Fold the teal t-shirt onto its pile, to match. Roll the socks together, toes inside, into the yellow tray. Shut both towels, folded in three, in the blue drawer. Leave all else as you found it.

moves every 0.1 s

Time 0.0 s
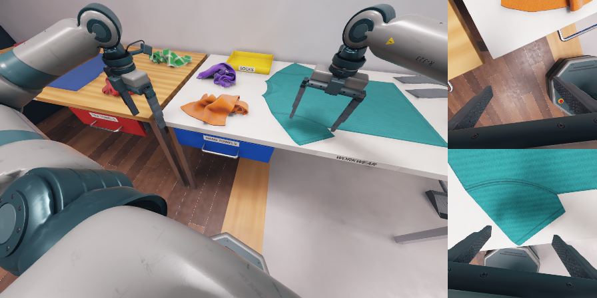C551 R574586353500600500586500450128e622529284 L428586356500600500587500450128e357548321 E531551

R500499499 L500499499
E491499
E468496
E436491
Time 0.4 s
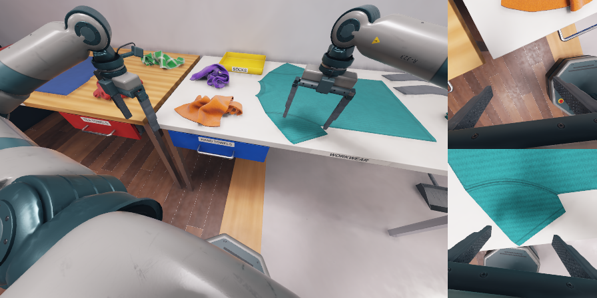C550 R565586359500600500590500456128e618529292 L419587351500600500590500456128e351548311 E526550

E403486
E378483
E365481
E366481
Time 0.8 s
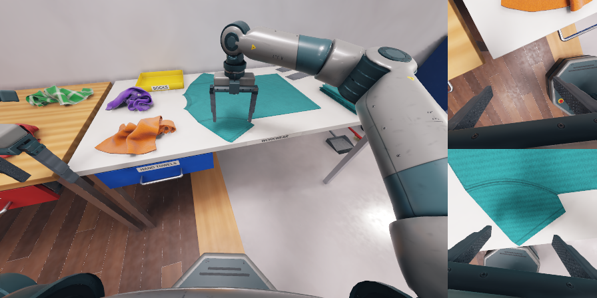C546 R494588374500600500600500506128e572531343 L371588296500600500600500506128e331549227 E497546

E382484
E410488
E445493
hold
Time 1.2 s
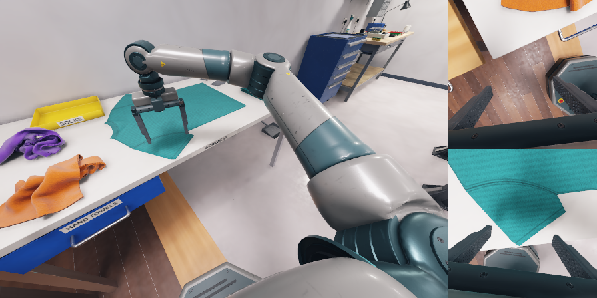C543 R441589362500600500591500542128e526532362 L355589244500600500591500542128e343550165 E475543

hold
hold
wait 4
R502497500 L502496500
R502493500e499495500 L502493500e499493501
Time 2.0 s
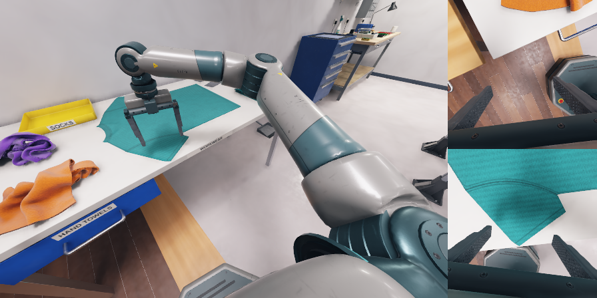C543 R439589361500600500590500544128e523532362 L355589241500600500590500544128e345550162 E474543

R502488500e499490500 L501488500e500488501
R501483499e499484500 L501483499e500482501
R501478499e498480500 L501478499e500478501
R501473499e498475500 L501473499e500474501
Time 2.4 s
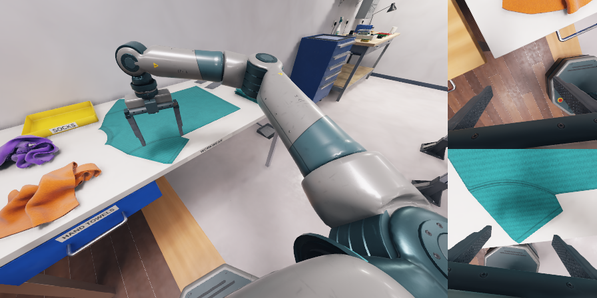C543 R439589361500600500590500544128e523532362 L355589241500600500590500544128e345551162 E474543

R501468499e498471499 L501468500e499470502
R501464499e498469499 L502464500e499469503
R501466500e498470499 L502466500e499469503
R501468500e498471499 L501467500e499470502
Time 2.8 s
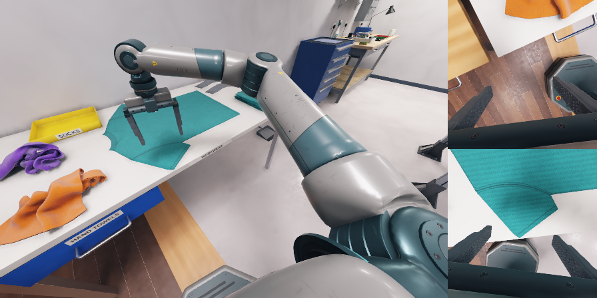C543 R439587361500600500590500544128e523531362 L355588241500600500590500544128e345550163 E474543

R501472500e499473500 L501471499e500472501
R502471499e499472500 L501470499e499471501
R502470499e499472500 L501469499e500470501
R502469499e499471500 L502469500e499469501
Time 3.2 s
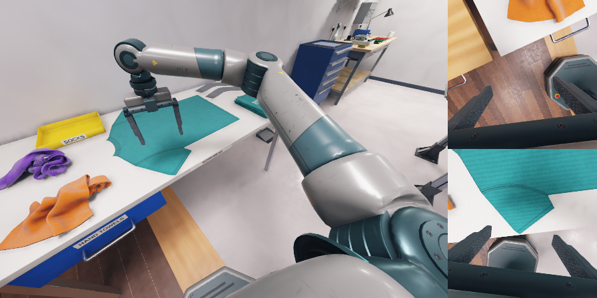C543 R439587361500600500590500544128e523531362 L355587241500600500590500544128e345550163 E474543

R501469500e498471500 L502469500e499469501
R501469500e498471500 L502469500e499469501
R501469500e498471500 L501468500e499469501
R501469499e498471500 L501468499e500469501
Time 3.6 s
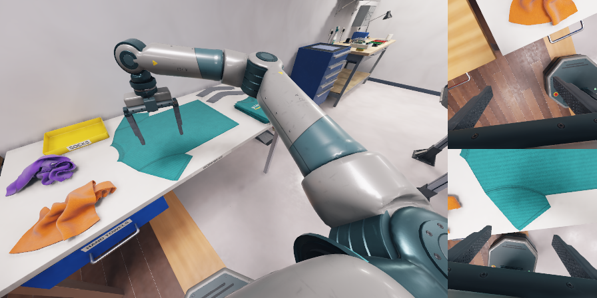C543 R439587361500600500590500544128e523530362 L355588241500600500590500544128e345549163 E474543

R502469499e498471500 L501468499e500469501
R502469499e498470500 L501469499e500469501
R502469499e498470500 L502469500e499469501
R501469500e498470500 L502469500e499469501
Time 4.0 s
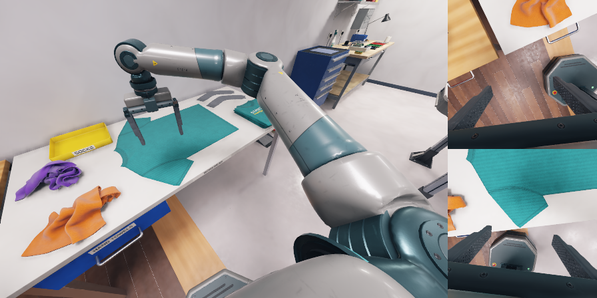C543 R439587361500600500590500544128e523531362 L355588241500600500590500544128e345550163 E474543

R501468500e498470499 L502468500e499469501
R501470500e498472500 L501470499e500470501
R502470499e498472500 L501470499e500470501
R502470499e498472500 L501470499e500470501
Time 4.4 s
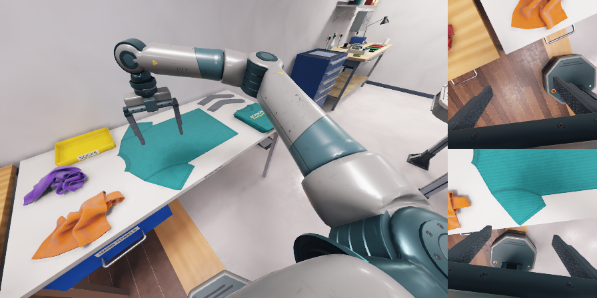C543 R439587361500600500590500544128e523531362 L355588241500600500590500544128e345550163 E474543

R502469499e498471500 L502468500e499469501
R501469499e498471500 L502468500e499469501
R501469499e498471499 L502469500e499469501
R501470500e498472499 L501470499e499470501
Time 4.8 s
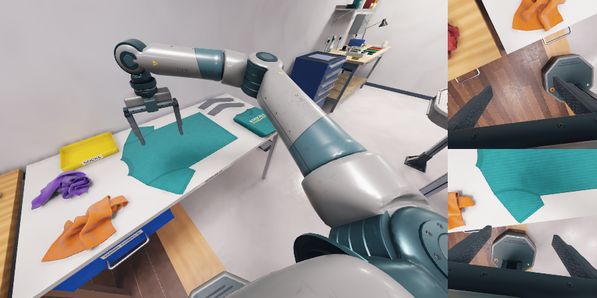C543 R439587361500600500590500544128e524531362 L355587241500600500590500544128e345550163 E474543

R502472500e498473500 L501472499e500472501
R502475500e498475500 L501475499e500473500
R502479499e499478501 L502479500e500474500
R502484499e498484500 L502484500e500480500
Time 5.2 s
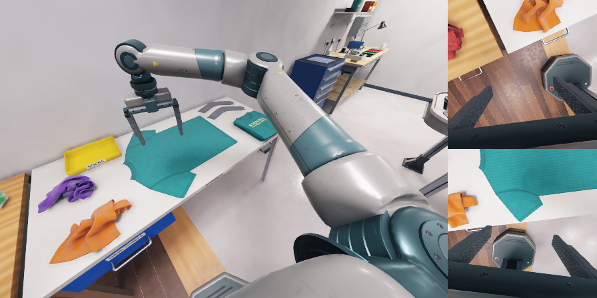C543 R439588361500600500590500544128e524532362 L355588241500600500590500544128e345550162 E474543

Re498490500 L502489499e500487500
hold
hold
hold
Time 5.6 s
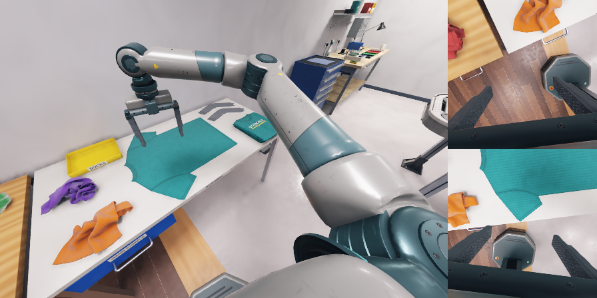C543 R439589361500600500590500544128e524532362 L355589241500600500590500544128e345551162 E474543

hold
B501499501
B505494502
B510487505
B516481507
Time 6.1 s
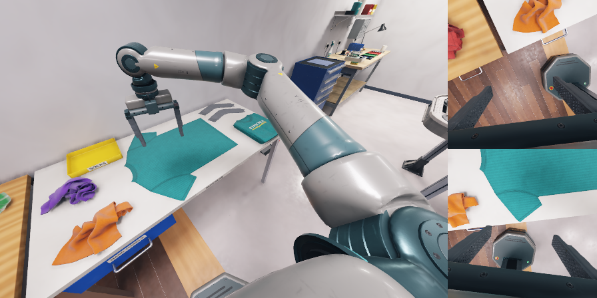C543 R439589362500600500590500544128e525532364 L356590242500600500590499544128e346551164 E474543

B521475509
B525469512
R501499500 B529464514
B534459516
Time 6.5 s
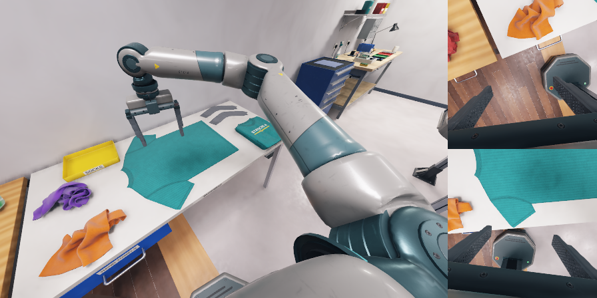C543 R439589362500600500590500544128e524532363 L356589241500600500590500544128e345550163 E474543

B537455517
B540452519
L502499501 B542450519
B544448520
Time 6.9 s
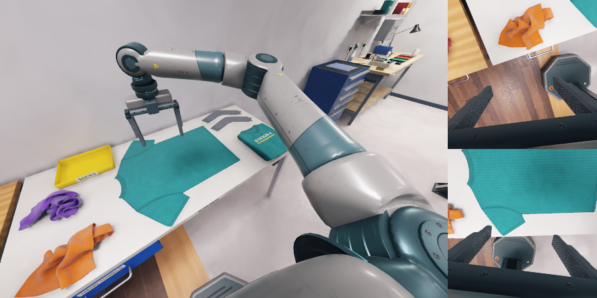C543 R439589361500600500590500544128e524532363 L355589241500600500590500544128e345550163 E474543

B545447521
B545446521
B544446521
B543448520
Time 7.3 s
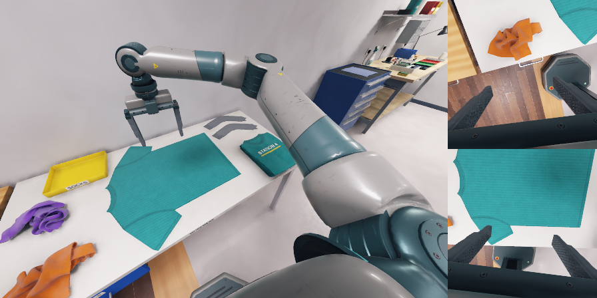C543 R439589361500600500590500544128e524532362 L355589241500600500590500544128e345551162 E474543

B542450520
B540453518
B536456517
B533460515
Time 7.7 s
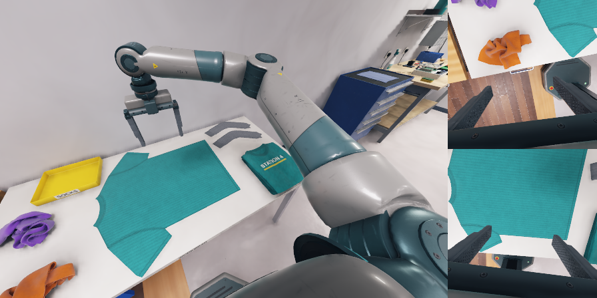C543 R439589361500600500590500544128e523532361 L355589241500600500590500544128e345551161 E474543

B529465514
B525470512
B520476510
B515482507
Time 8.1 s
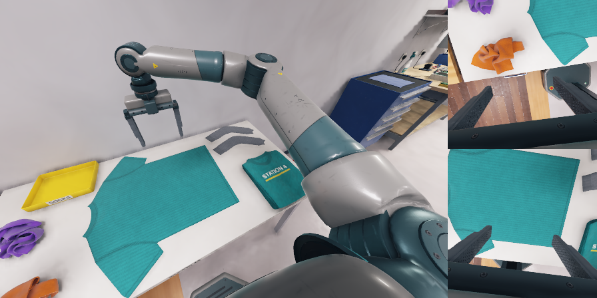C543 R439589361500600500590500544128e523532361 L355589241500600500590500544128e345551161 E474543

B509488504
hold
hold
hold
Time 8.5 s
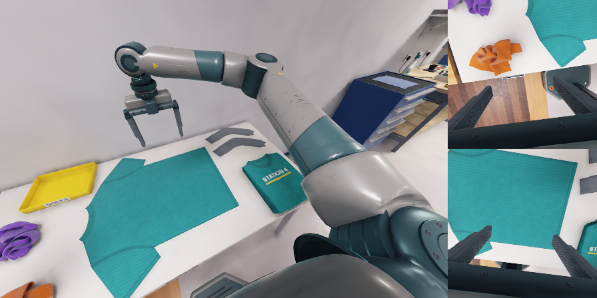C543 R439589360500600500590500544128e523532361 L355589240500600500590500544128e345551161 E474543

hold
hold
hold
hold
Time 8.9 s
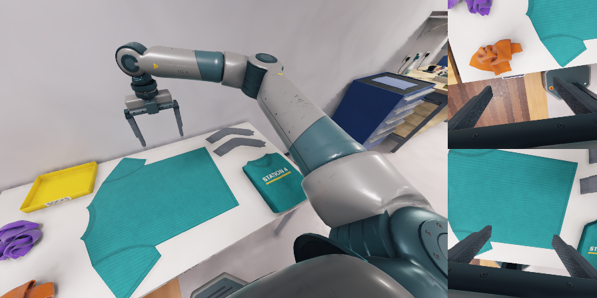C543 R439589361500600500590500544128e524532362 L355589241500600500590500544128e345550162 E474543

hold
hold
hold
hold
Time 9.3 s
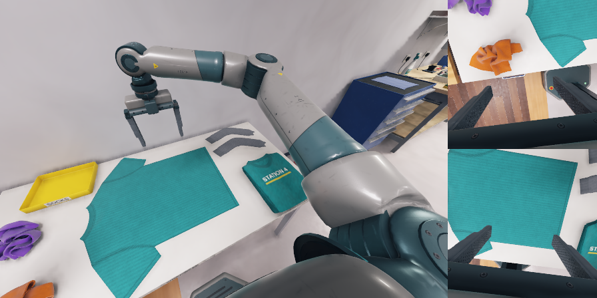C543 R439589361500600500590500544128e524532362 L355589241500600500590500544128e345551162 E474543

hold
E501500
E515508
E541522
